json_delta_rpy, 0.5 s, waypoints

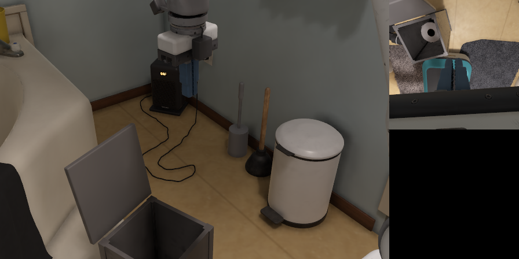R 570 -25 865, -1 -1 -100, 17 -99 1, 3. Camera -17 388 1251, 67 -49 -56, -59 -81 0

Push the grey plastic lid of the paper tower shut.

{"arm": {"position": {"x": 61.0, "y": 97.1, "z": -41.4}, "rotation": {"roll": 0.1, "pitch": -0.3, "yaw": 4.9}, "grip": 0.00}}
